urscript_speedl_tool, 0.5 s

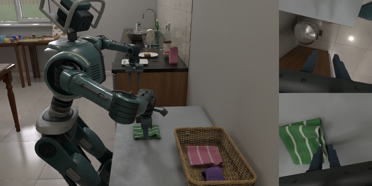R 22 602 1031, 0 99 16, 7 16 -98, 16. L -38 504 1499, 0 100 0, -100 0 -1, 40. Base. Camera 1395, 0 36 93, 100 1 0

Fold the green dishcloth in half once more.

speedl(in_tool([-0.074, -0.048, 0.013, -0.26, 0.01, 0.00]), a=5) # right
rq_move(219) # right
speedl(in_tool([0.000, 0.000, 0.000, 0.00, 0.00, 0.00]), a=5) # left
rq_move(162) # left
set_base([0.000, 0.000, 0.000])
